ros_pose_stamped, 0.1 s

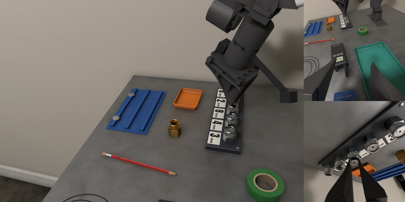R 266 -379 58, 34 -19 -92, 50 87 0, 17. L 289 70 107, -15 -90 -41, -91 29 -30, 75. Camera 264 156 427, 30 -76 -57, -95 -30 -9
right_pose: {position: {x: 0.2656, y: -0.3789, z: 0.0576}, orientation: {x: 0.253, y: 0.947, z: -0.051, w: 0.194}}
right_gripper: {position: 0.0174}
left_pose: {position: {x: 0.2892, y: 0.0696, z: 0.1066}, orientation: {x: 0.429, y: -0.721, z: 0.415, w: 0.352}}
left_gripper: {position: 0.0750}

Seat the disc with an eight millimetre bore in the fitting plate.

right_pose: {position: {x: 0.2662, y: -0.3783, z: 0.0574}, orientation: {x: 0.252, y: 0.947, z: -0.049, w: 0.194}}
right_gripper: {position: 0.0284}
left_pose: {position: {x: 0.2894, y: 0.0698, z: 0.1066}, orientation: {x: 0.429, y: -0.721, z: 0.415, w: 0.352}}
